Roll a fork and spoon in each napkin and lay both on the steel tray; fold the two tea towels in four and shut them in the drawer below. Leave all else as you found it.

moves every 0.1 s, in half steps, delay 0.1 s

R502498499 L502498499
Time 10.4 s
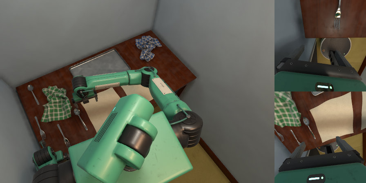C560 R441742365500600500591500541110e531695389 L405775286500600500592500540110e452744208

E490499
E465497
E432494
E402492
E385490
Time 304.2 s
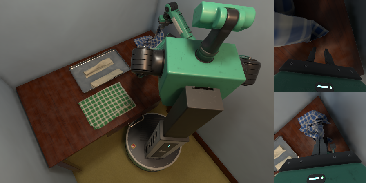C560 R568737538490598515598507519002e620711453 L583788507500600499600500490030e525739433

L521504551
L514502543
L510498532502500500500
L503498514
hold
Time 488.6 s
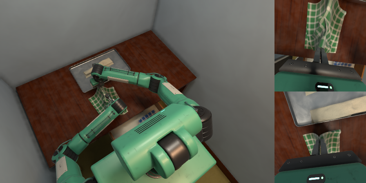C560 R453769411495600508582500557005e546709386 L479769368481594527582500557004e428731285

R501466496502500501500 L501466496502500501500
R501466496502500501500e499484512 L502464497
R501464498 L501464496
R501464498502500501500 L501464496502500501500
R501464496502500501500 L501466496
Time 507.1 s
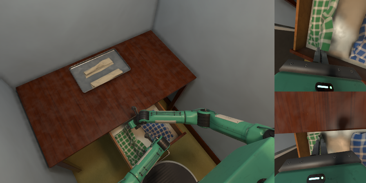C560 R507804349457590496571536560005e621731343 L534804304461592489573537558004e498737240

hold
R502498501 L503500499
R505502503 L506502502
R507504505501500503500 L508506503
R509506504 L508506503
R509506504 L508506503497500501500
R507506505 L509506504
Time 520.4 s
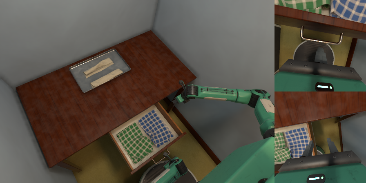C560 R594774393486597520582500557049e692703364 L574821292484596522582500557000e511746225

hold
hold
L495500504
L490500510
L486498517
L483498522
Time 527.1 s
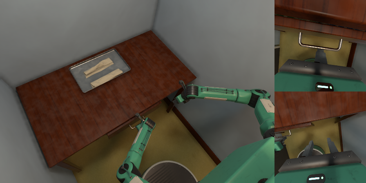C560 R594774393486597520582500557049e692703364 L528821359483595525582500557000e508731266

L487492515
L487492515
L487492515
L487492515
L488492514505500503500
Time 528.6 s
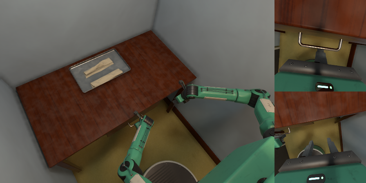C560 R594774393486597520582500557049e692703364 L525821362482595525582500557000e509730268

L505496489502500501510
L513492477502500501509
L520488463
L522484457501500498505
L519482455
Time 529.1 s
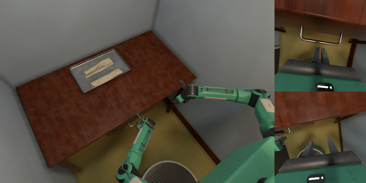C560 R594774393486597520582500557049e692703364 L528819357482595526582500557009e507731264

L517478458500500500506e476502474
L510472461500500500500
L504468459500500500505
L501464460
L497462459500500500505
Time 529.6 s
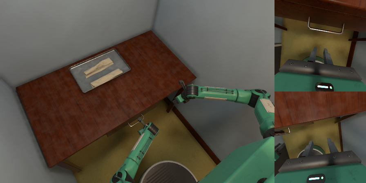C560 R594774393486597520582500557049e692703364 L531812346482595526582500557024e499732254

L492460458
L489458459500500500506
L489456459
L487458459500500500505e465484474
L485460461
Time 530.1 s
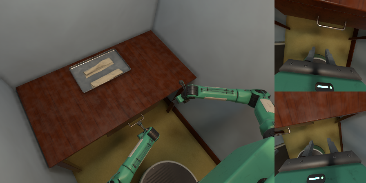C560 R594774393486597520582500557049e692703364 L529802336482595526582500557040e492731246

L484462463
L485464461
L483464462498500499504
L483466462
L480466462
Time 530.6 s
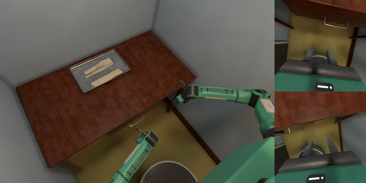C560 R594774393486597520582500557049e692703364 L525793327482595526582500557044e484727238

L479468459
L478466461500498500503
L477468463e471476471
L474468463
L473468462
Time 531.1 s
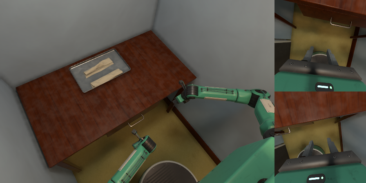C560 R594774393486597520582500557049e692703364 L519783316482595526582500557047e475721228

L474470463500500500503
L479476471
L486484478
L493490488
hold
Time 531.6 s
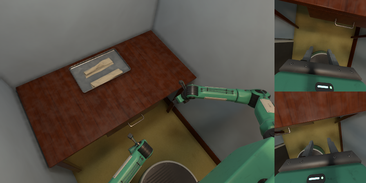C560 R594774393486597520582500557049e692703364 L515778310482595526582500557050e471717221

hold
hold
L499500497
hold
hold
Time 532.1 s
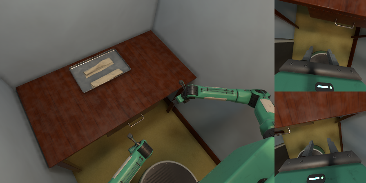C560 R594774393486597520582500557049e692703364 L514778310482595526582500557050e471717221

hold
hold
hold
hold
hold
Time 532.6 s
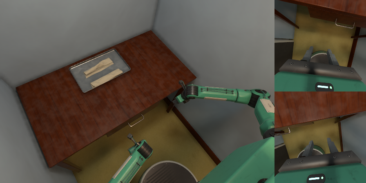C560 R594774393486597520582500557049e692703364 L514778310482595526582500557050e471717221

done
